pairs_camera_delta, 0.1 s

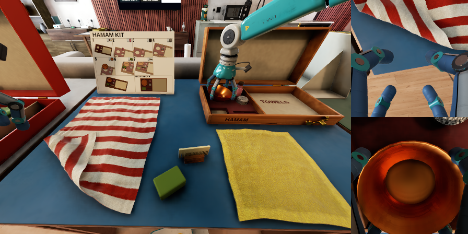R 200 -114 537, 1 74 67, -71 48 -52, 108, tips 0 -64 123, 64 0 123, 0 58 124, -54 0 124. L -312 27 199, 0 74 67, 85 -36 39, 55, tips 0 34 123, 34 0 123, 0 -34 123, -34 0 123. Base. Head -14 42. Camera 324, 0 -74 -67

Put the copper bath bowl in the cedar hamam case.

R: position x=-4 y=+1 z=+0 rotation rx=-0.2 ry=-0.3 rz=+0.0 grip=+4 thumb thumb_x=+0 thumb_y=-2 thumb_z=+0 index index_x=+1 index_y=+0 index_z=+0 middle middle_x=+0 middle_y=+3 middle_z=+0 ring ring_x=-4 ring_y=+0 ring_z=+0 | L: position x=+0 y=+0 z=+0 grip=+1 thumb thumb_x=+0 thumb_y=+0 thumb_z=+0 index index_x=+0 index_y=+0 index_z=+0 middle middle_x=+0 middle_y=+1 middle_z=+0 ring ring_x=+0 ring_y=+0 ring_z=+0
